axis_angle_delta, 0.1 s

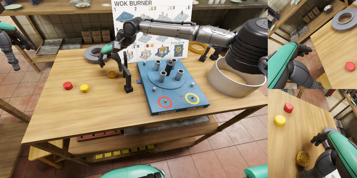R 589 11 59, -2 1 -100, 51 86 0, 81, tips 15 -1 124, 24 95 126, 6 95 125, -10 40 66, -21 39 60. L 542 298 179, 0 0 -100, -100 -1 0, 96, tips 15 12 123, 21 -106 124, 4 -106 125, -13 -107 122, -28 -104 102. Base. Head -10 42. Camera 147 -14 425, 62 -12 -78, -17 -99 3

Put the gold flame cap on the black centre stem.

right position: -0.1 0.0 -0.6; rotation: -0.32 -0.05 0.95 0.6; gripper: 8.1; thumb: 0.0 0.0 0.0; index: 0.0 0.0 0.0; middle: 0.0 0.0 0.0; ring: 0.0 0.0 0.0; little: 0.0 0.0 0.0
left position: 0.0 0.0 0.0
base: 0.0 0.0 0.0
